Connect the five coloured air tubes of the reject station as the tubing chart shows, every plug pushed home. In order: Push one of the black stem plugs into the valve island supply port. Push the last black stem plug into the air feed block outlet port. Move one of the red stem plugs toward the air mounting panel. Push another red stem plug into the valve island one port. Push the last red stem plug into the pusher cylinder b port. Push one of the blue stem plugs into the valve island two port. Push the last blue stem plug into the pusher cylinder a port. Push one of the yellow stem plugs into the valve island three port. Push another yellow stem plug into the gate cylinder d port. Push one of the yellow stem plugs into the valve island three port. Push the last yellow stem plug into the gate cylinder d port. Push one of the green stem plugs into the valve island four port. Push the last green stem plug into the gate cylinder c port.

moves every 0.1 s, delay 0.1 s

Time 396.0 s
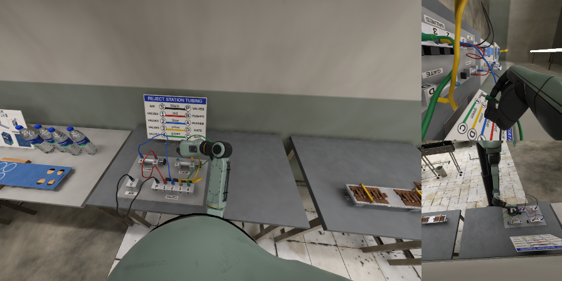C548 R466649378471556578405490471000t523543628i525566631m509554576r486551567e501662273 E485548

R480538503508497500500
R481537506504499500500
R481529508502499500500
R481521509
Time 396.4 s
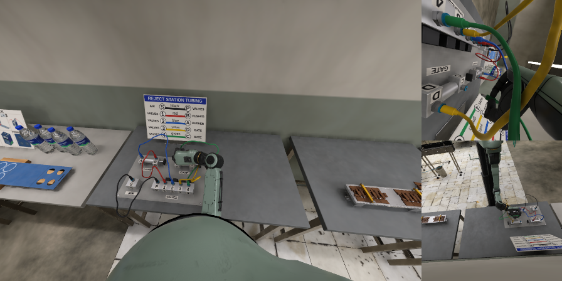C548 R456665379466544583407494465000t523543628i525566631m509554576r486551567e498665264 E485548

R483515508500500499500
R486512507
R490509505
R493506503t502519489i504482488m500501499r500501499
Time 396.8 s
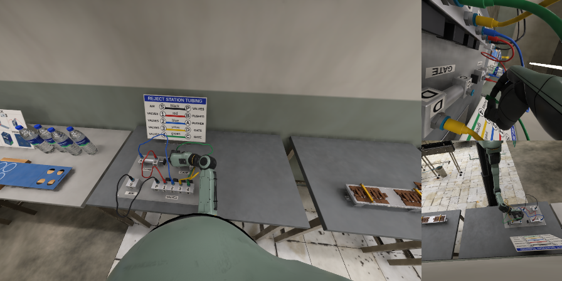C548 R449672383466544583407495464000t523543628i525566631m509554576r486551567e497664265 E485548

R496502502t501515492i503485491m500501498r500501498
R499500501t501510495i502489494r500501498
R500500500i502490494
Rt501510495m500500501r500500501
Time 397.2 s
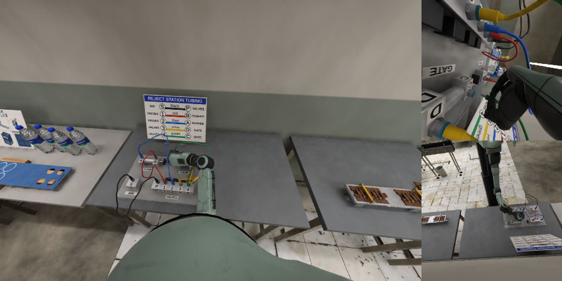C548 R447674384466544583407495464000t523542628i525566631m509555574r486552566e496664266 E485548

hold
hold
R498503504498500498500
R497506507497499497500
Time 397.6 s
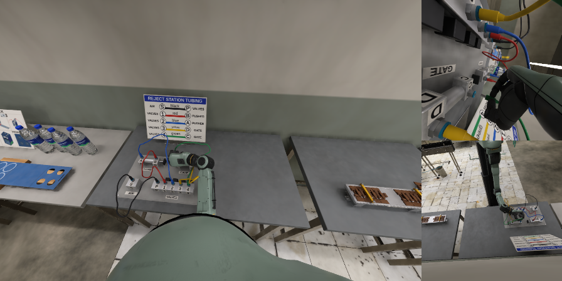C548 R447674384466544583407495464000t523542628i525566631m508555575r486552567e496664266 E485548

R497507506497499497500
R499507502
R500504500499500499500
hold
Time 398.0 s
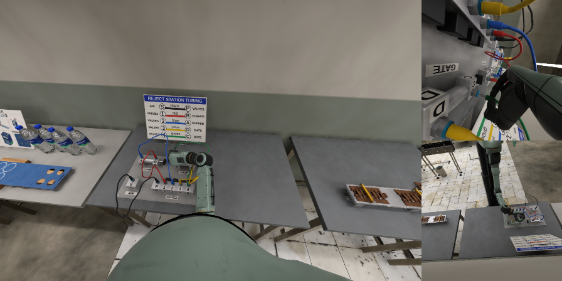C548 R446677386467549581407497463000t523542628i525566631m508555575r486552567e496664269 E485548

hold
hold
hold
hold
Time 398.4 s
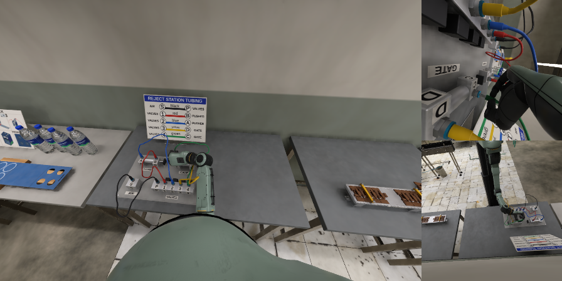C548 R446677386467549581407498463000t523542628i525566631m508555575r486552567e496663269 E485548

R500501501
R500503501
R499504501
R500504499
R501505496t501511494i502489493r500499501
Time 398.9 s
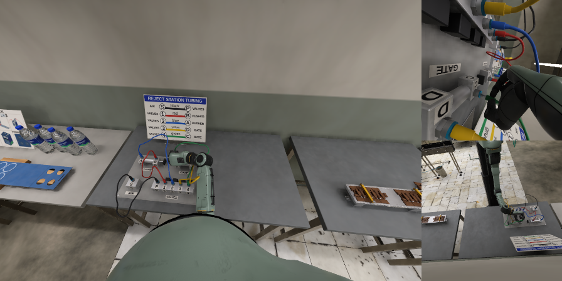C548 R446678386467549581407497463000t523542628i525566631m508555575r486552567e496663270 E485548

R502506493500500499500t502513493i502487492
Rt502516492i502485490
Rt503518490i503482488
Rt503520488i504480486
